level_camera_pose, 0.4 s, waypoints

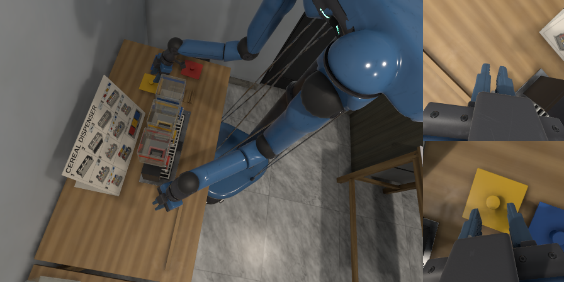R -88 1110 762, -42 90 -13, -30 0 95, 42. L -26 1036 121, -44 87 -22, -45 0 89, 14. Base. Camera 1179, 17 92 36, 98 -18 0
R478778441458590487470500595042 L494759280456587478455500589014 B500500500

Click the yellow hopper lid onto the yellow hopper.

R473788439458590487470499595042
